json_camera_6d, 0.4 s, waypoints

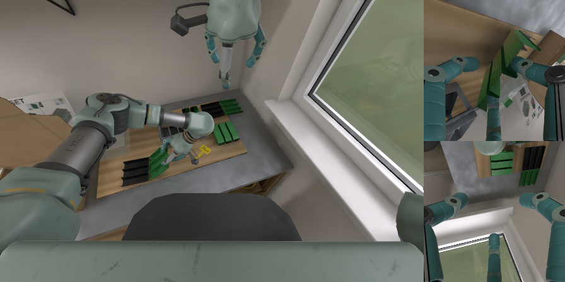R 43 -169 355, 8 33 94, 25 -92 31, 75, tips 0 -46 147, 39 22 147, -39 23 147. L -192 71 670, -68 55 49, -15 54 -83, 49, tips 0 32 147, 27 -15 146, -28 -18 147. Base. Head 0 54. Camera 678, 0 -58 -81
{"right": {"position": [0.043, -0.169, 0.355], "rotation": [-0.966, -0.207, 0.154, 0.246, -0.920, 0.306], "gripper": 0.075, "thumb": [0.000, -0.046, 0.147], "index": [0.039, 0.022, 0.147], "middle": [-0.039, 0.023, 0.147]}, "left": {"position": [-0.192, 0.071, 0.670], "rotation": [0.722, 0.630, 0.285, -0.149, 0.544, -0.826], "gripper": 0.049, "thumb": [0.000, 0.032, 0.147], "index": [0.027, -0.015, 0.146], "middle": [-0.028, -0.018, 0.147]}, "base": [0.000, 0.000, 0.000], "head": [0.002, 0.943]}

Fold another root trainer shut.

{"right": {"position": [0.043, -0.169, 0.355], "rotation": [-0.966, -0.207, 0.153, 0.246, -0.920, 0.306], "gripper": 0.075, "thumb": [0.000, -0.046, 0.147], "index": [0.039, 0.022, 0.147], "middle": [-0.040, 0.022, 0.147]}, "left": {"position": [-0.236, 0.056, 0.631], "rotation": [0.927, 0.374, 0.025, -0.261, 0.692, -0.673], "gripper": 0.047, "thumb": [0.000, 0.031, 0.147], "index": [0.028, -0.016, 0.146], "middle": [-0.027, -0.017, 0.146]}, "base": [0.000, 0.000, 0.000], "head": [0.001, 0.942]}
